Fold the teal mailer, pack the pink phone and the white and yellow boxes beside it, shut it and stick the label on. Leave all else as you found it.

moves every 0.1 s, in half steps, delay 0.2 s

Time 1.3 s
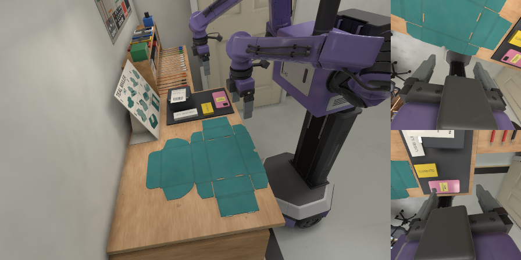C542 R493619487500600500477500597094e570532478 L523615395500600500476500597094e582552336

hold
R500494500 L500494500
R500482500e500484500 L500482500e500484500
R500466500e500466500 L500466500e500466500
R500448500e500452500 L500450500e500450500
R501442502e503448501 L501442502e501446502
R500442500e504448502 L500440500e501448502
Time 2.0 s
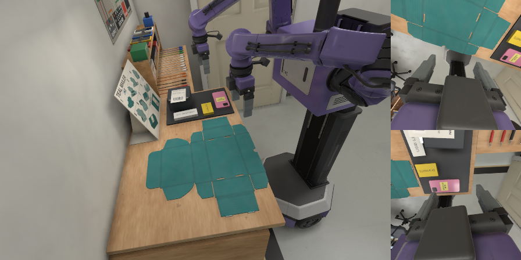C542 R493615487500600500477500597094e570527478 L523611395500600500476500597094e583547336

R500446500e501450502 L500444500e501450502
R500450500e500450500 L500450500e500452500
R500452500e500450500 L500454500e500450500
R500454500e500450500 L500454500e500450500
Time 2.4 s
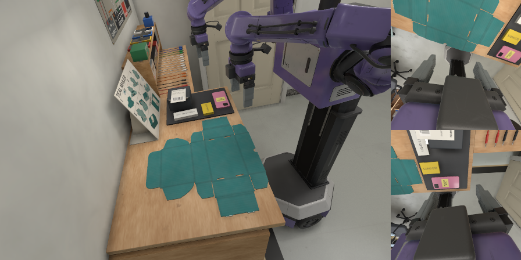C542 R493605487500600500477500597094e570518478 L523601395500600500476500597094e583538336

R500460500e496452498 L502462499e499454498
R500474500e496464498 L500474500e496466498
L500490500
R500500500
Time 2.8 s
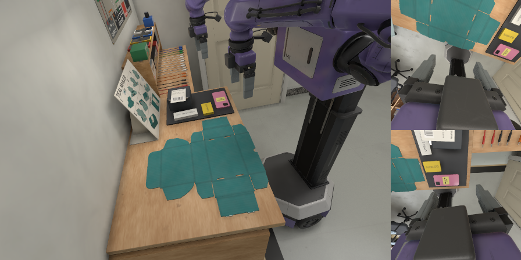C542 R493597487500600500477500597094e570510478 L523593395500600500476500597094e583530336

hold
hold
hold
hold
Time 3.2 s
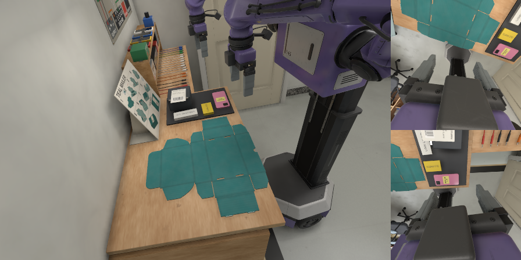C542 R492596487500600500477500597094e569509478 L523592395500600500476500597094e582529336

B500500502
B500500508
B500500517
B500500526
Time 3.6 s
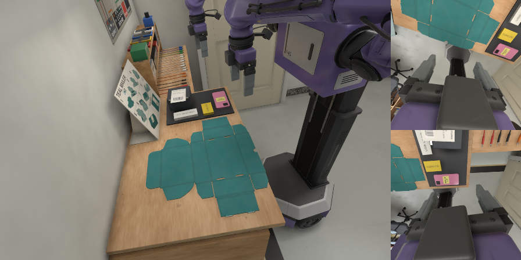C542 R492596486500600500476500597094e569509478 L523592394500600500475500597094e583529336

R501498497 L503500498 B500500533
B500500540
B500500548
R501500497 B500500555
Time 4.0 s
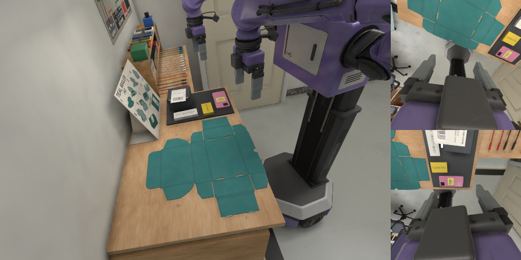C542 R489596475500600500467500594094e567509473 L529592386500600500467500594094e593529333

B500500560
L501500497 B500500566
B500500571
B500500576
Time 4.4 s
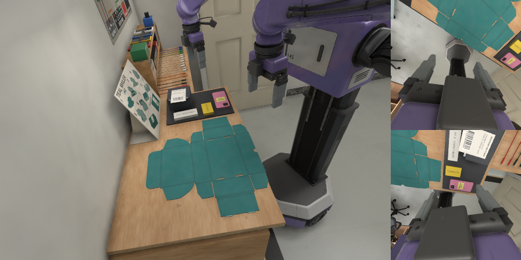C542 R486596449500600500449500586094e563509465 L542592370500600500449500586094e613529331

B500500579
B500500582
L503498501 B500500585
B500500587
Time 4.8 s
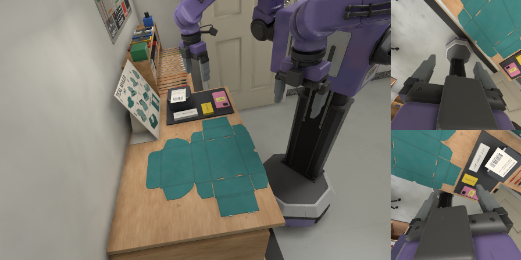C542 R488596423500600500433500574094e560509452 L559592356500600500433500574094e639529333

B500500588
B500500587
B500500586
B500500585
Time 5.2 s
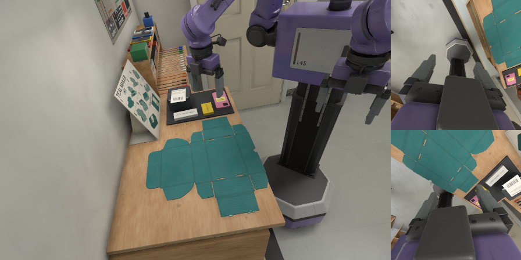C542 R498596392500600500417500555094e560509438 L583592345500600500416500555094e667529343

B500500583
B500500580
B500500576
B500500572
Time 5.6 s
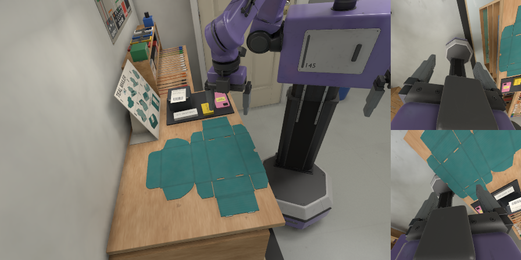C542 R517596363500600500405500531094e564509425 L611592340500600500405500531094e690529358

L498500501 B500500567
B500500561
B500500555
B500500548
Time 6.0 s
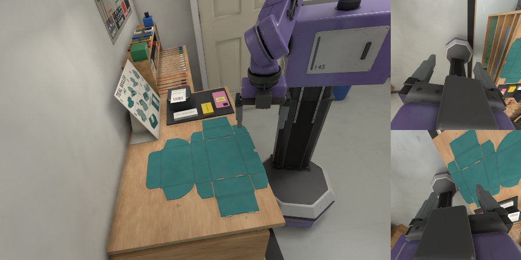C542 R534596346500600500401500513094e569509415 L631592341500600500401500512094e706529375

B500500541
R498500501 L497500499 B500500533
B500500525
B500500517
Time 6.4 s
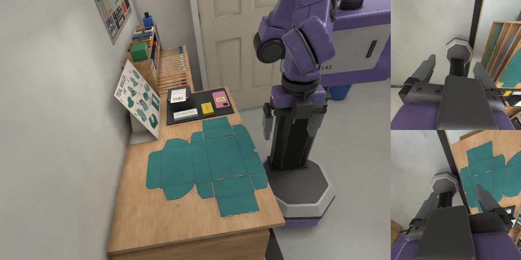C542 R545596338500600500400500502094e573509410 L642592344500600500400500502094e714529386

R497500502 B500500510
B504500503
B515500500
B531500499
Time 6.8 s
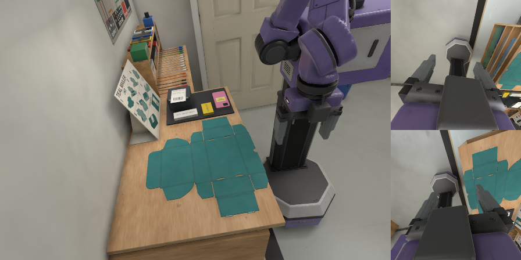C542 R549596335500600500400500499094e574509408 L646592344500600500400500498094e716529389

B545500499
L499506484 B554500499
L499504488 B557500500
B554500500
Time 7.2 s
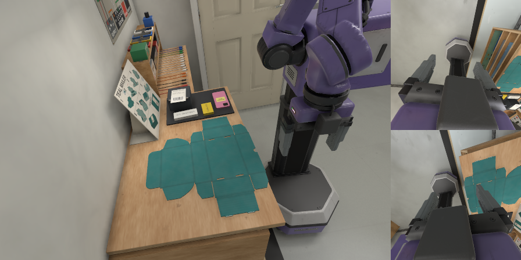C542 R549596315500600500400500499094e575509392 L645592324500600500400500499094e716529372

B544500500
B530500500
B513500499
B503500496
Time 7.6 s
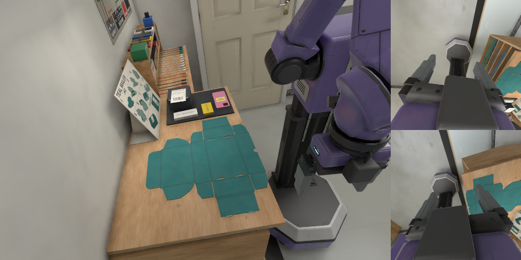C542 R549597299500600501400500499094e575509373 L646593308500600501400500499094e716529354

B499500490
B499500482
B499500474
R497502495 B500500466
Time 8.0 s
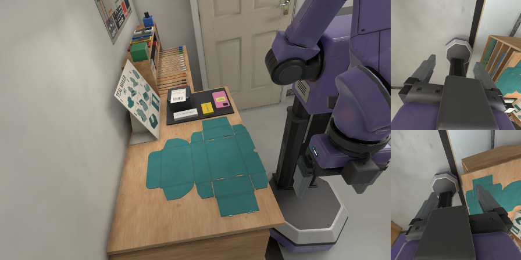C542 R545596303500600500400500503094e574509374 L642592308500600500400500502094e715529350

B501500459
L498500501 B500500453
L497498502 B500500447
R498500504 B500500441
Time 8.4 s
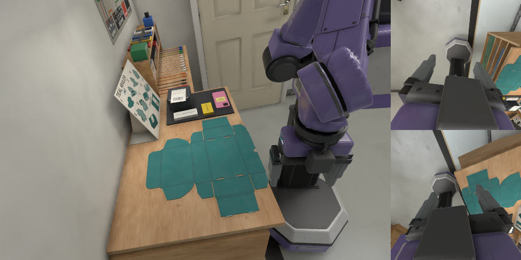C542 R534596310500600500401500513094e570509378 L631592305500600500401500512094e707529340

B500500435
B500500430
B500500426
B500500422
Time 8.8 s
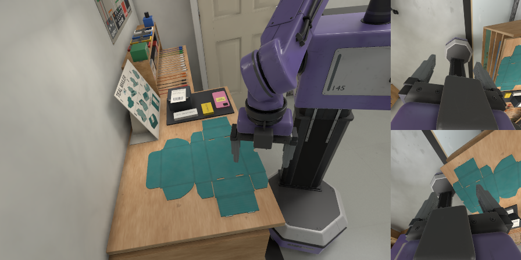C542 R517596327500600500405500531094e565509388 L611592304500600500405500530094e693529324

L499500503 B500500418
B500500416
B500500414
B500500413
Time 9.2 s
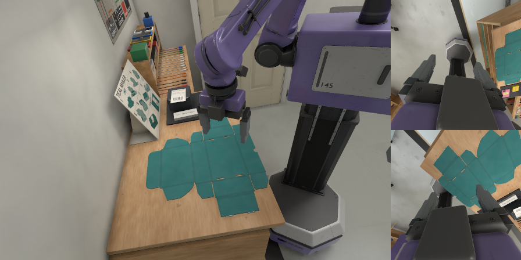C542 R500596352500600500415500552094e561509400 L587592308500600500414500552094e670529309

B500500412
B500500412
B500500412
B500500414
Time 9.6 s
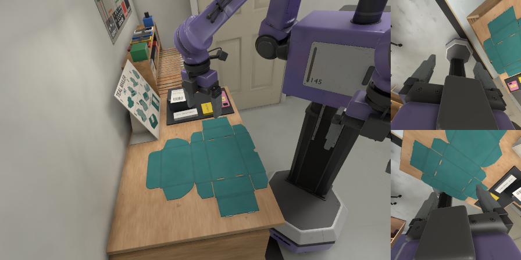C542 R489596387500600500433500574094e560509414 L559592320500600500432500574094e643529298

B500500416
B500500419
B500500422
B500500426
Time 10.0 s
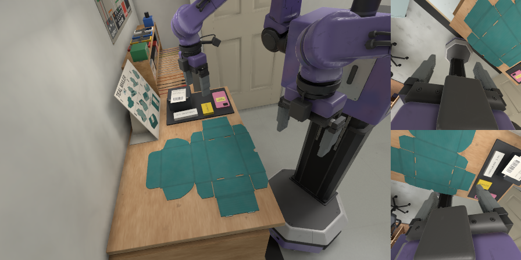C542 R487596415500600500450500587094e563509428 L542592334500600500449500586094e615529295

B500500431
B500500437
B500500442
B500500448
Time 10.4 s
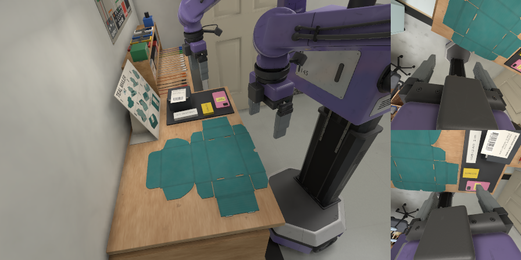C542 R490596441500600500468500595094e568509438 L528592351500600500468500595094e592529297

B500500454
B500500461
R499500498 L501500497 B500500468
B500500476
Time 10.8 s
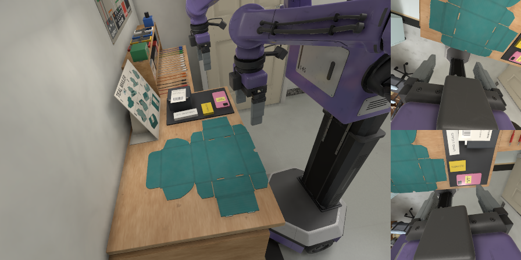C542 R496596458500600500482500598094e572509444 L521592364500600500481500598094e577529302

B500500484
R499498496 L501500497 B500500491
hold
hold
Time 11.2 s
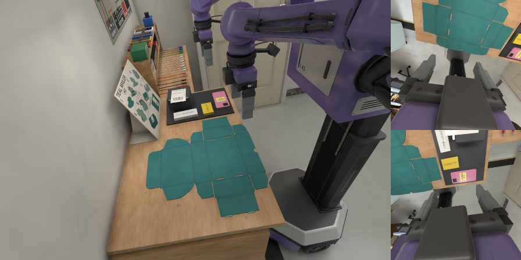C542 R498596464500600500487500599094e574509447 L518592369500600500487500599094e571529304

hold
hold
hold
hold
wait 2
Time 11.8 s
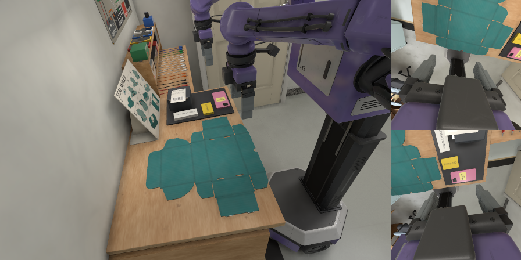C542 R498596464500600500487500599094e574509446 L518592368500600500487500599094e571529304

L499500498
L492502498499500506500
L476504497499498513500
L458506495498496523500
L437506492500494532500
L418506490499494542500
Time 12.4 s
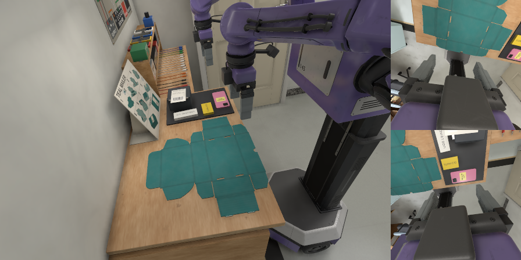C542 R498596464500600500487500599094e574509446 L516593368495600499486500599094e571530304

L402500491501496552500
L391490496504498560500
L384478506507502568500
L382464519512508571500
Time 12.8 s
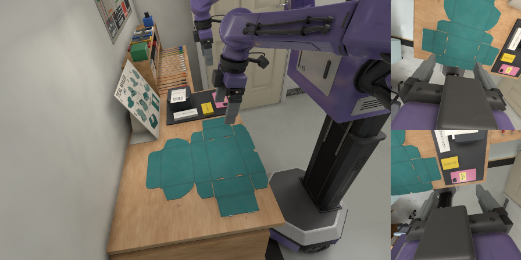C542 R498596464500600500487500599094e574509446 L501593366470595499483496599094e571531303

L389452532517516575500
L403440549523526576500
L426434569528536573500e497526481
L455432588529548568500e498522482
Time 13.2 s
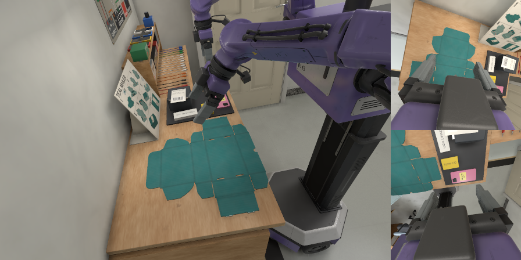C542 R498596464500600500487500599094e574509446 L480587370433573508493483598094e569534301

L492440602529560558500e499522484
L530458612524572546500e498526479
L567484614518582534500e497528481
L599514607507588522500e497530481
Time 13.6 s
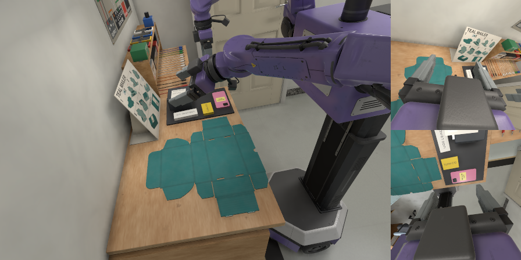C542 R498596464500600500487500599094e574509446 L474575388419535547538470588094e569538298

L626546591494590509500
L643580565481588496500e498530482
L650608534466584489500e498528482
L648634497453576484500e499528484
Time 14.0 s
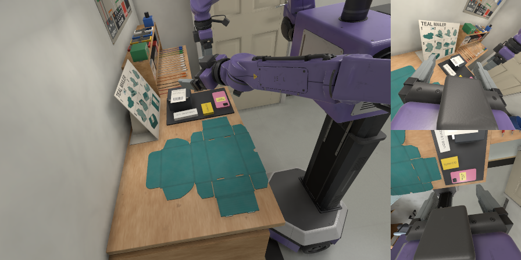C542 R498596464500600500487500599094e574509446 L490579404446529579576475560094e569542295

L636648462442566481500e500526486
L616652432433556483500e499524488
L592646404425544485500e499522488
L568636387421532490500e497518492
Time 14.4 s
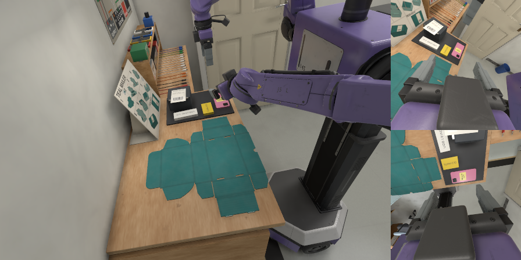C542 R498596464500600500487500599094e574509446 L518605401492560580595479525094e569547292

L543618374420522496500e498514494
L522600372423516501500e496510498
L505578376430510506500e498512497
L495560385437506511500e499510496
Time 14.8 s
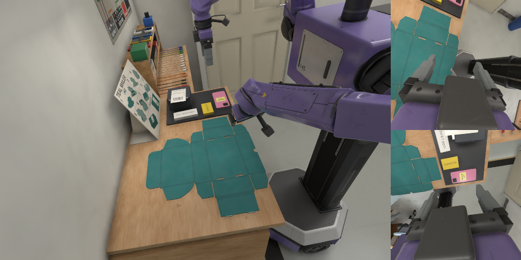C542 R498596464500600500487500599094e574509446 L527626383505587549597485518094e569551290

L488542400446502512500e499508496
L485528416456500513500e499506498
L484518434465498512500e499506498
L488512453473498511500e498502501
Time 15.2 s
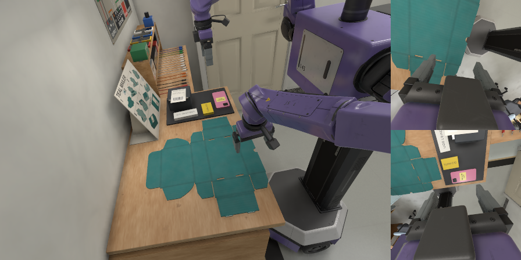C542 R498596464500600500487500599094e574509446 L526636363500599515598497518094e569553289

L493506471e500502500
L497502488492500503500
hold
hold
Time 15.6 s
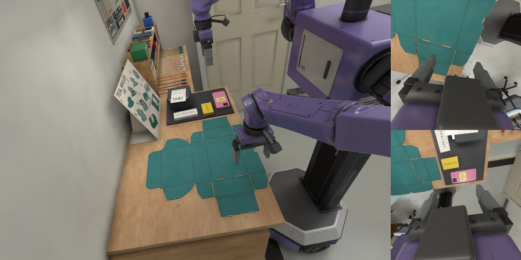C542 R498596464500600500487500599094e574509446 L524638355495600501598505519094e569553289

hold
hold
R502502499
R501512494505500497500e491502501
R501530487512502492500e479506502
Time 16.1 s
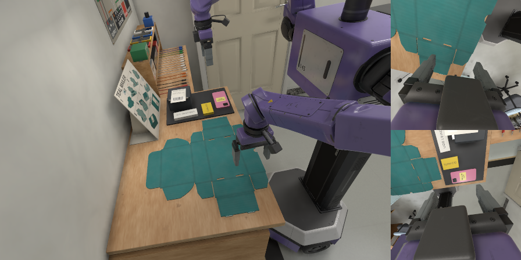C542 R498596464500600500487500599094e574509446 L524638355495600500598505518094e569553289

R500552478520502487500e465510505
R498570465527500487500e453514505
R495584450533498488500e441520506
R493594432533496495500e432524507
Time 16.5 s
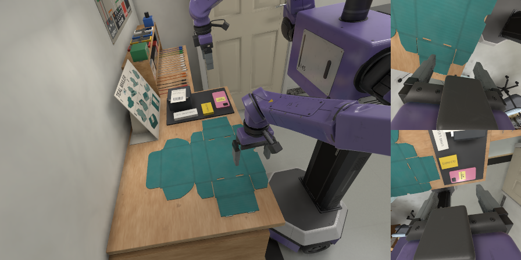C542 R498602461506600508488493599094e568511447 L524638355495600500598505518094e569553289

R490598410528494503500e426532509
R488598385519492514500e425536510
R488592361507490522500e426542511
R491582340493492529500e430544514
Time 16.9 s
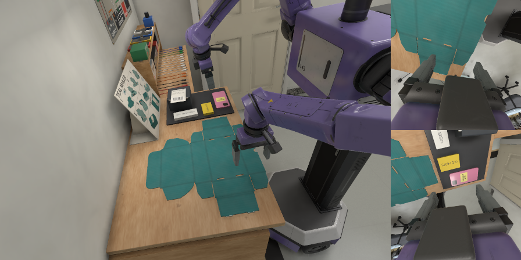C542 R497619448508596528485474595094e555516448 L524638355495600500598505518094e569553289

R496566326480494531500e435546515
R502546325469498528500e442544515
R506526334462502526500e451540516
R508510355460504520500e460534515
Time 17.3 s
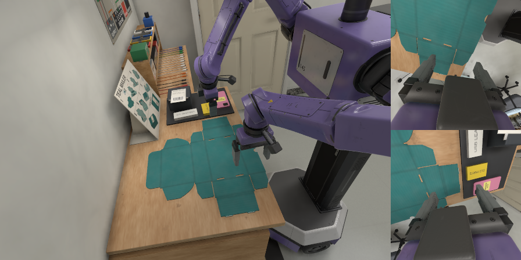C542 R495634420491597524485474595094e543525450 L524638355495600500598505518094e569553289

R509500385466506513500e468528514
R508496420474504508500e480520509
R504496456484502506500e488510508
hold
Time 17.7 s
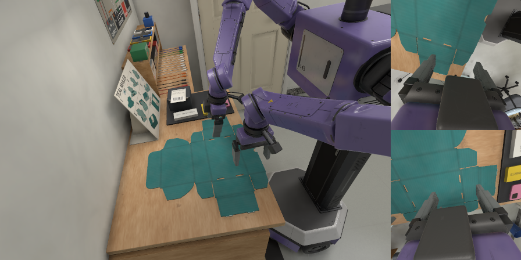C542 R497636393480598502490496599094e537530452 L524638355495600500598505518094e569553289

hold
hold
hold
R500500500
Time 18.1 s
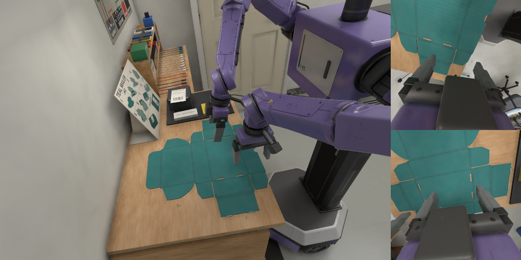C542 R497635391479598499490499599094e536531452 L524638355495600500598505518094e569553289

hold
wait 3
R500540500
R502582499
R503614501
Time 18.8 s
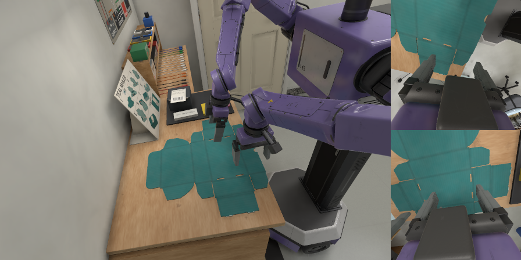C542 R497637391479598499490499599094e536531452 L524638355495600500598505518094e569553289

R502614499e475560456
R502590499500500500500e479552468
R503560501e487538480
R500532500e495518486
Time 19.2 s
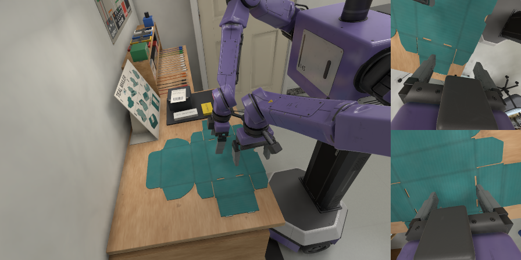C542 R497656391479598500490498599094e532541444 L524638355495600500598505518094e569553289

R500518500e499510491
Re500508493
L498504497
R494514492 L498516497
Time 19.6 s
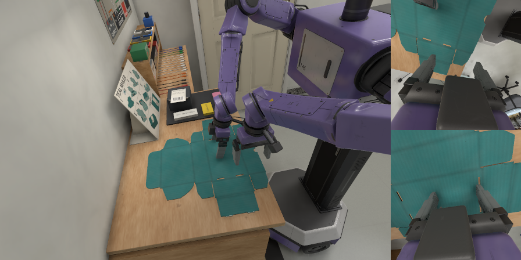C542 R497659391479598498490500600094e531543443 L525638355494600500598506518094e569553289

R489512483 L499528498
R483514475 L500538500
R479514473 L498542497
R496502498500500500500 L496496498
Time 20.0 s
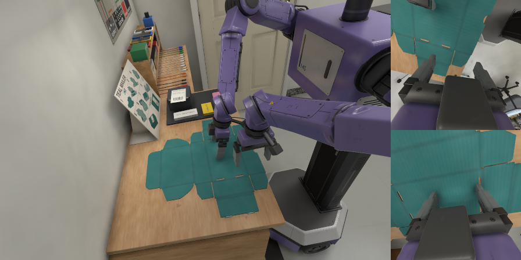C542 R497659390480598498490500599094e531544443 L525642355494600499598506518094e568554289

L496480498
hold
hold
hold
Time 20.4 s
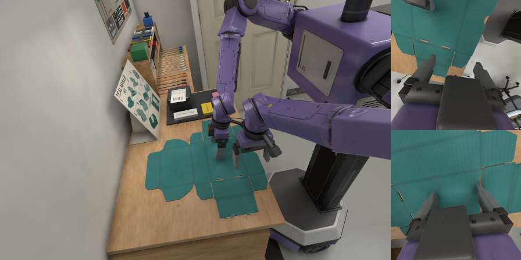C542 R496659389480598498490500599094e531544443 L525641355494600500598505518094e568554289

hold
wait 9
R496504498
R494504492
R491502487
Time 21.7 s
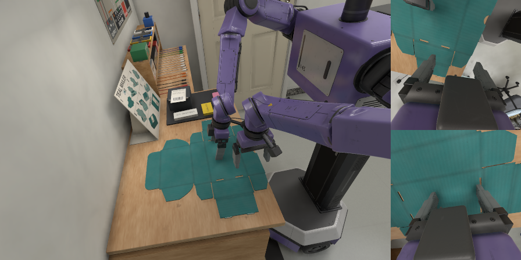C542 R496659389480598498490500599094e531544443 L525641355495600500598505518094e568554289

R489502483
R486502483
R489502483
R489502483
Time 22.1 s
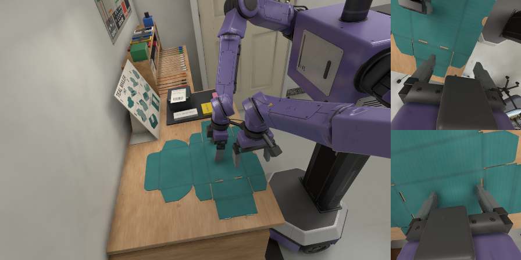C542 R495659387480598498490500599094e530546442 L525641355495600500598505518094e568554289

R489502483
R491502487
R494502492
L500500500
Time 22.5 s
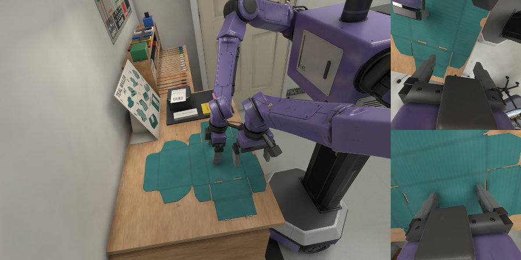C542 R493659384480598498490500599094e530548440 L525641355495600500598505518094e568554289

hold
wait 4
R498502497
R497502492
R498502489
